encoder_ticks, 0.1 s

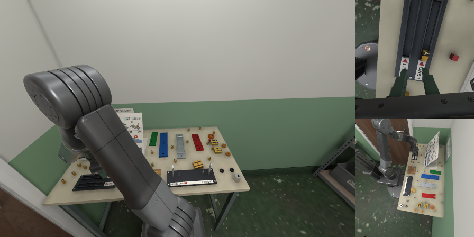R joints -60 35 98 0 47 134, 333 350 71, 0 1 -100, 96 28 0, 28. Torso joints 418. Base. Camera -81 -4 678, 83 -6 -56, -7 -100 0
1360,2450,3160,2051,2578,3573,28,418,0,0,2048

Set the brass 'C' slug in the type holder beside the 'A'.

1367,2400,3247,2051,2541,3400,28,418,0,0,2048
